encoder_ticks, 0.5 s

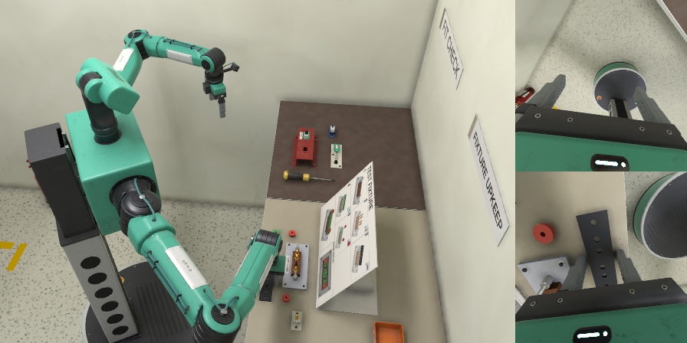R joints 76 80 -100 127 -106 73 -11, 399 -387 13, -1 0 -100, -87 50 1, 49. L joints 96 62 -84 120 98 -98 59, 484 291 228, 0 0 -100, 0 -100 0, 110. Torso joints 621. Base. Camera 41 -1209 1437, 26 65 -71, 92 -39 -2
2915,2961,911,3491,840,2879,1921,49,3138,2753,1089,3413,3161,934,2717,110,621,0,0,2048

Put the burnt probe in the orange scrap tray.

2938,2973,936,3504,873,2915,1912,53,3138,2753,1089,3414,3161,934,2717,110,621,0,0,2048
